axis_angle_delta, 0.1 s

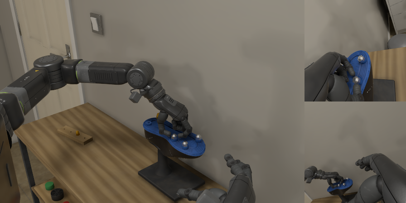R 462 -99 356, -21 95 -22, 93 27 25, 96, tips 15 -12 123, 21 106 124, 4 106 125, -13 107 122, -28 104 102. L 516 297 206, 0 1 -100, -84 54 0, 11, tips 17 -29 106, 18 -65 107, 7 -44 68, -10 -41 60, -22 -40 54. Base. Camera 246 -622 785, 20 88 -43, 97 -24 -6

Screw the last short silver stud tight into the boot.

right position: 0.0 0.0 0.0; rotation: -0.08 -1.00 0.00 0.1
left position: 0.0 0.0 0.0; rotation: -0.01 -0.02 1.00 22.5; gripper: 1.1; thumb: 0.0 -0.1 0.0; index: 0.0 0.0 0.0; middle: 0.0 0.1 0.5; ring: 0.0 0.2 0.4; little: 0.1 0.1 0.4
base: 0.0 0.0 0.0
